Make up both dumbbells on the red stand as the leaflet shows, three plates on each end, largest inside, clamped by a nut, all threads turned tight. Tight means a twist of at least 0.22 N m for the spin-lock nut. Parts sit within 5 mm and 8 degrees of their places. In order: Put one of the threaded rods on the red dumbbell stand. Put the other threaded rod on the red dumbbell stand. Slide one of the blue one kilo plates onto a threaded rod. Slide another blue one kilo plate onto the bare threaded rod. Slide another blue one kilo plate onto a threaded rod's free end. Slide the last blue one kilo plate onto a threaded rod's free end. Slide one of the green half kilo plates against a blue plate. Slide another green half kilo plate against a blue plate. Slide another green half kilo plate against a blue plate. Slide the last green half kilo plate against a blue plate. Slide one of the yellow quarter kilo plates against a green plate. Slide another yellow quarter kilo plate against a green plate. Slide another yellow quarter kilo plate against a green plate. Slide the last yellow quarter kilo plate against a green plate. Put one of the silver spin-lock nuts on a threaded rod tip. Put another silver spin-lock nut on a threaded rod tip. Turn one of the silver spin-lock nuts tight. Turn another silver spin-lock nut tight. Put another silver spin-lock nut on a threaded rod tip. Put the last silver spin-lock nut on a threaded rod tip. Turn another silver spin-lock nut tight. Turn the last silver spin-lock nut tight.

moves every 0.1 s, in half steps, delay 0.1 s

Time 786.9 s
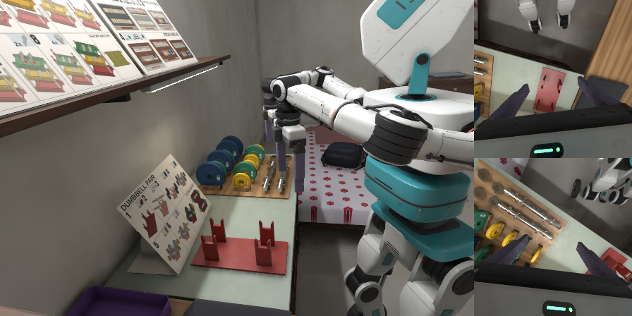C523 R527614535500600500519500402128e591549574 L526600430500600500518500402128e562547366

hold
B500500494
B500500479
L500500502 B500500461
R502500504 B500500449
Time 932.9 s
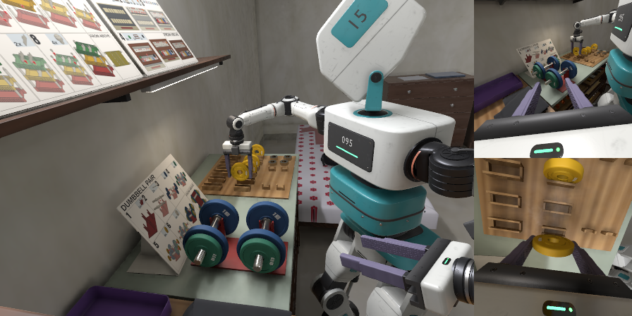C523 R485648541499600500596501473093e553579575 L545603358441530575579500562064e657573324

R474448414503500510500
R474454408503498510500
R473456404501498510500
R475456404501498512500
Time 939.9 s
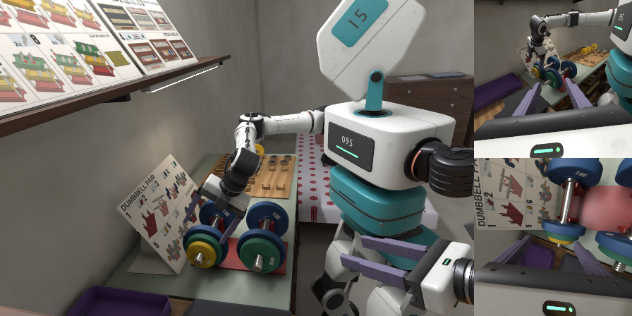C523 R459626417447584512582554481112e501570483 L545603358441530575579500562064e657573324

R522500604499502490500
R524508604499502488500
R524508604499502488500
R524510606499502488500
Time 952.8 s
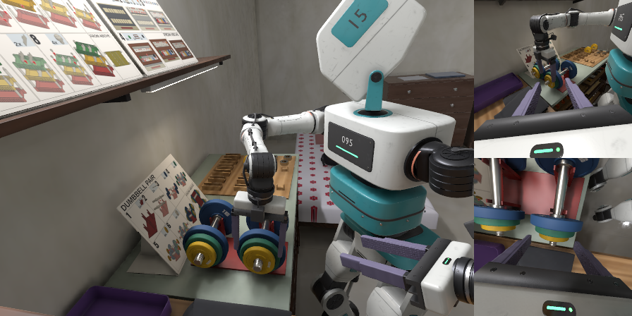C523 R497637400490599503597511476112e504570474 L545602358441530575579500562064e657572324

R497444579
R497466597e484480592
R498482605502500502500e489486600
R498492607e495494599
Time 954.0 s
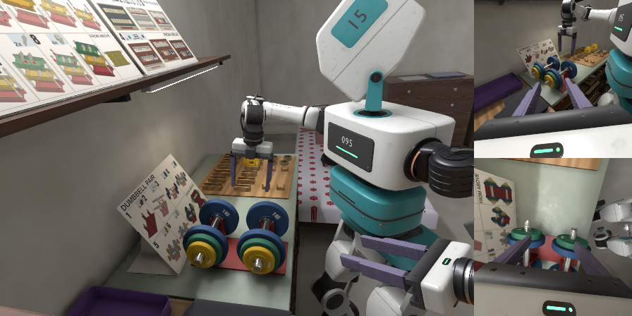C523 R496622464487599503596514476112e508566536 L545603358441530575579500562064e657572324

R502510608502500500500
R504508608
R504508606502500502500
R504508606
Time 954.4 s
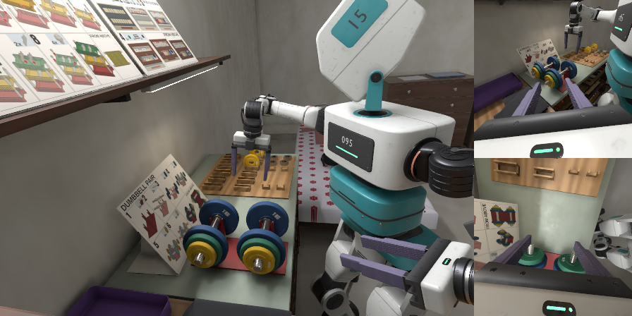C523 R496624490486599503596514476112e523571557 L545603358441530575579500562064e657572324

R506508606
R508508606502502502500
R508508606
R510508606
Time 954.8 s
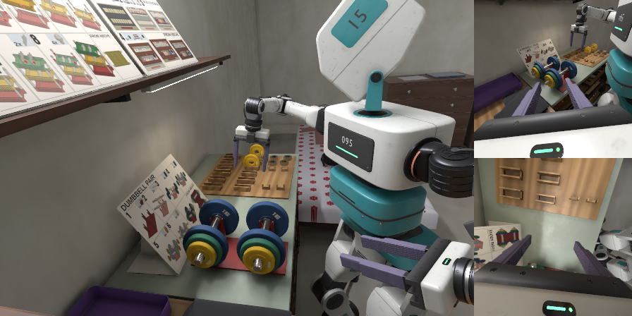C523 R498626514485599504596516476112e545576572 L545603358441530575579500562064e657572324

R510508606
R510508606502500502500e592522516
R512508605e586526511
R512508605502502502500e575522504
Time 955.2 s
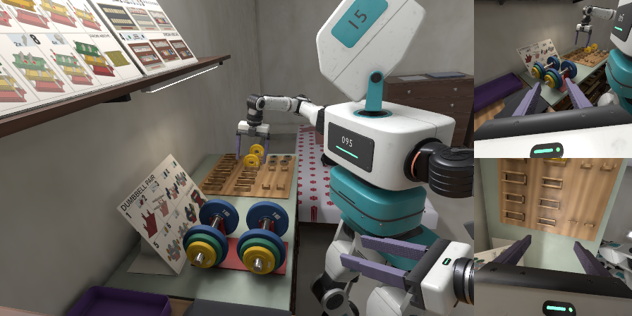C523 R500628537484599504596517476112e566581578 L545603358441530575579500562064e657572324

R512510605
R514510605502500502500
R516508605
R516506605e546512495
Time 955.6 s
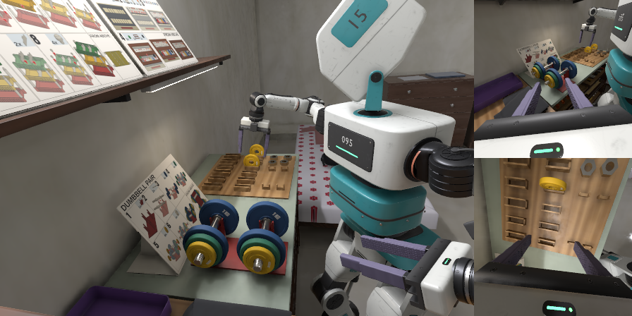C523 R503630561483598504595518475112e582584578 L545603358441530575579500562064e657572324

R516508605502502502500e536512494
R516508605e528508495
R518508605502500502500e520504496
R518508605e516504496
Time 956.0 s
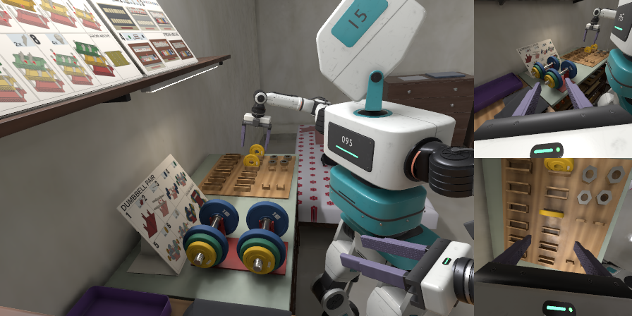C523 R506632584482598504595519475112e590586577 L545603358441530575579500562064e657572324

R518508605502502502500e506500499 Le502506500
R518508605502502502500e500500500
R520508604
R518506605502500502500
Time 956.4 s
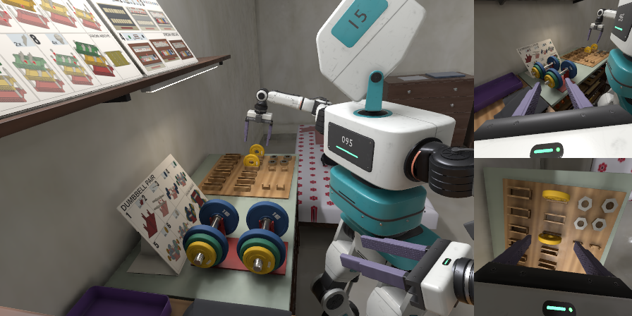C523 R511634607481598504595520475112e591587577 L545603358441530575579500562064e657573324

R518508605
R517510603502502502500
R512518587
R505526566504500502500
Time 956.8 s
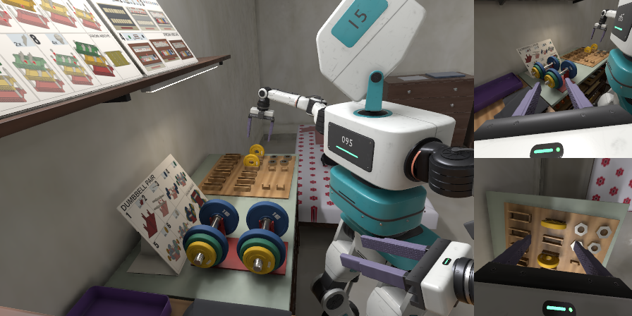C523 R515636630480598504594521474112e585584578 L545603358441530575579500562064e657573324

R500522538504500502500
R498512516
R496504504
R496502500
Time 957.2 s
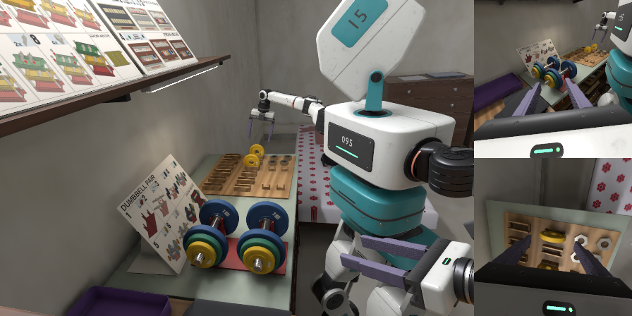C523 R516640637479598505594522475112e580584578 L545603358441530575579500562064e657573324

hold
hold
R500514500
R498532500
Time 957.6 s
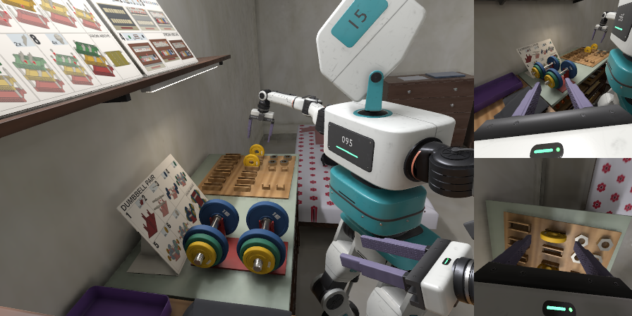C523 R515640637479598506594522475112e580584578 L545603358441530575579500562064e657573324

R490554503
R484572504
R484572504
R488558503
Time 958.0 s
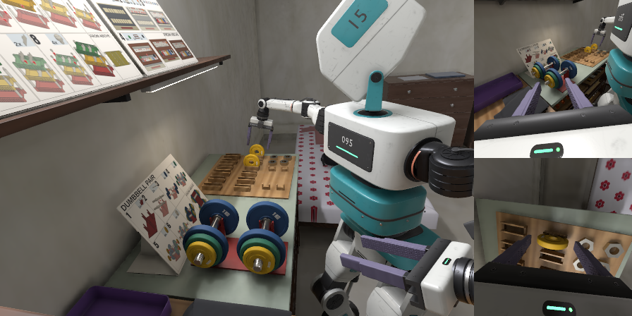C523 R513654638479598506594521475112e578586578 L545603358441530575579500562064e657573324

R490538503e486516498
R494524503
R498512500
hold
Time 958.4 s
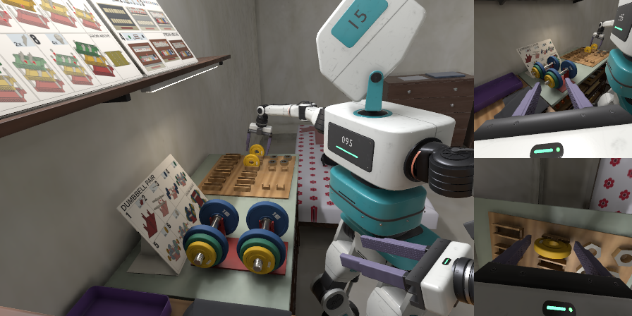C523 R511662638479598506594522474112e575589578 L545603358441530575579500562064e657573324

hold
R500500502500502500467
hold
hold
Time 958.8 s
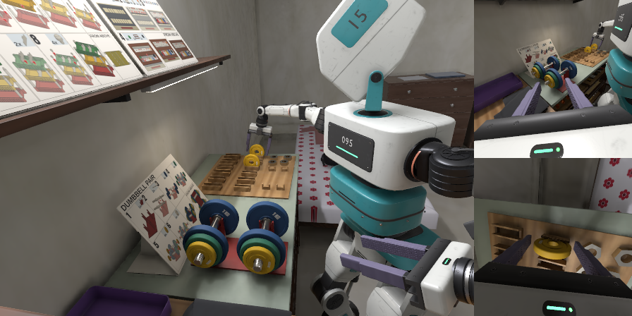C523 R512662638479598506594522474112e575589578 L545603358441530575579500562064e657573324

hold
hold
hold
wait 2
R500480498
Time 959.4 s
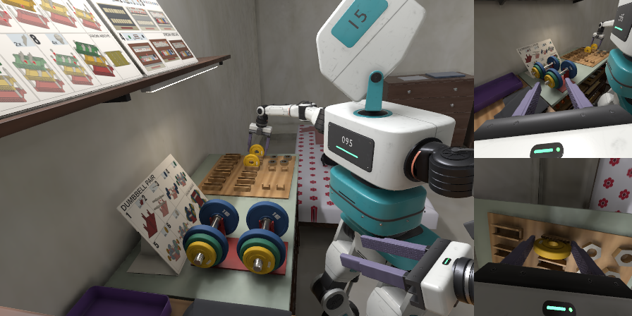C523 R512662638479598506594521474093e574589578 L545603358441530575579500562064e657573324

R498456498
R497430488
R495414476
R488418451
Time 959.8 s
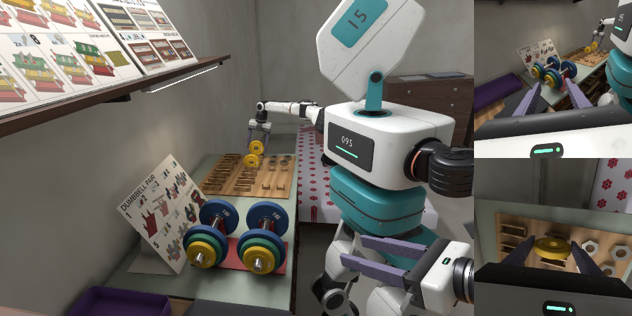C523 R511653638479598506594522474093e576587578 L545603358441530575579500562064e657573324

R482432428498498498500
R477440416
R476444412
R476450408498500498500e506502499
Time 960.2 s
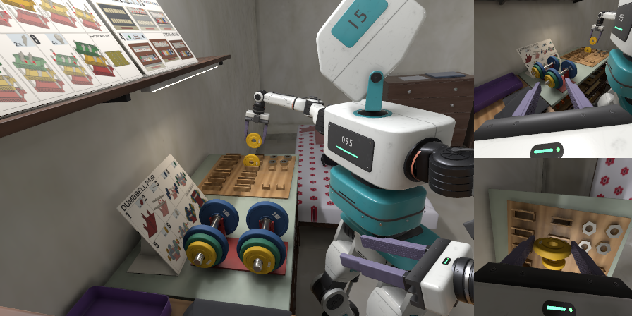C523 R507637624480598506594521474093e582585578 L545603358441530575579500562064e657573324

R475460404
R473478400498498498500
R472494396498498496500
R472506394496498496500
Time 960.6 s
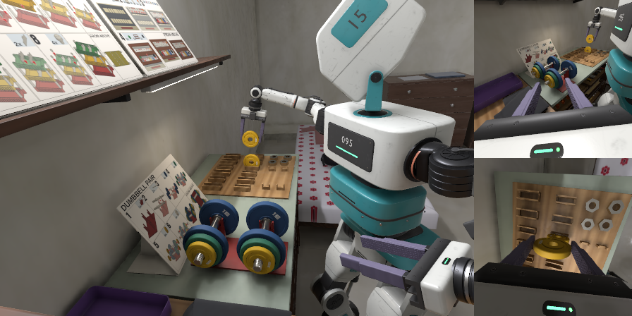C523 R502629603481598506595520475093e584585578 L545603358441530575579500562064e657573324

R472514396e484504502
R473518398498498498500 Le500498500
R472518396e472496501
R470518397498498498500e460498500
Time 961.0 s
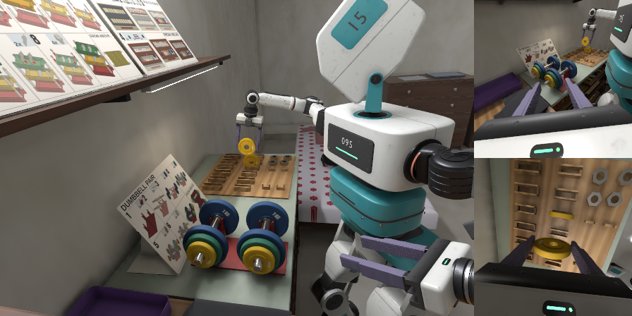C523 R496631581483598505595518475093e580584578 L545602358441530575579500562064e657573324

R473520398496498496500
R473518398
R475518400498500498500
R473516400500500498500
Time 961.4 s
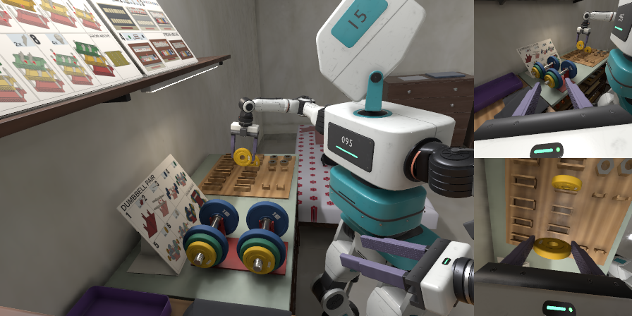C523 R490636558485599504596516476093e571582578 L545603358441530575579500562064e657573324

R473518398498498498500
R473518398498498498500
R473516400498498498500
R473516400
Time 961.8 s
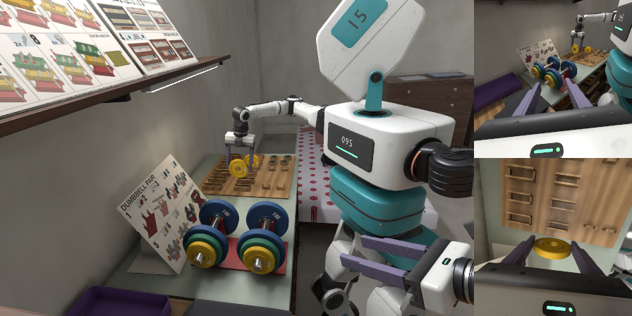C523 R484640536487599503596514476093e555579575 L545603358441530575579500562064e657573324

R473518400498500498500
R473518400e416490455
R473516398500498498500e416488447
R473516400500498498500e419492443
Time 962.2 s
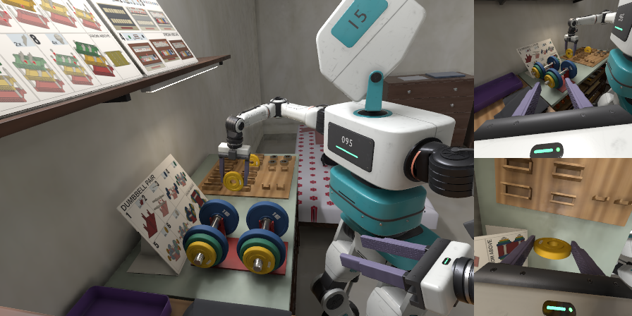C523 R478645513488599503596512476093e536577567 L545603358441530575579500562064e657573324

R475518402e427498440
R478516410e437500441
R481514424498500500500e450498445
R488510451
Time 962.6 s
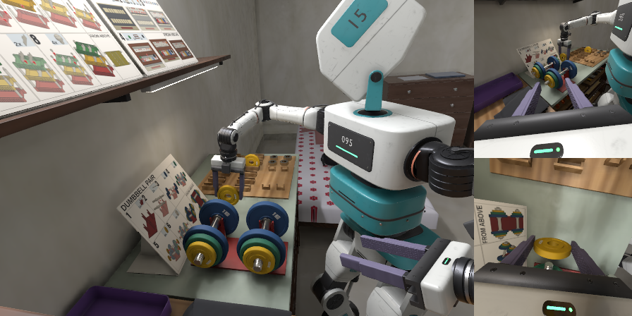C523 R472649492490599503597511477093e519576553 L545603358441530575579500562064e657572324

R495504476
hold
hold
hold
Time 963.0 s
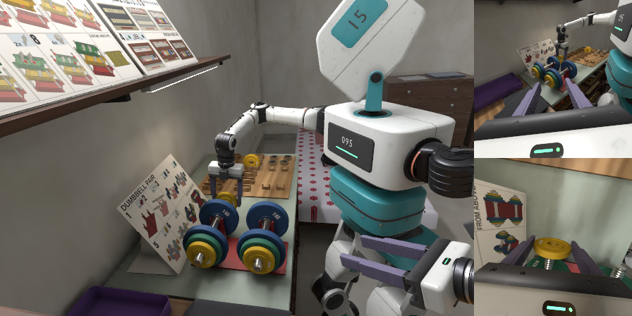C523 R471650485490599502597511477093e515576548 L545603358441530575579500562064e657573324

R500498500
R498498498
R495500492
R492502485498498498500
R492500481
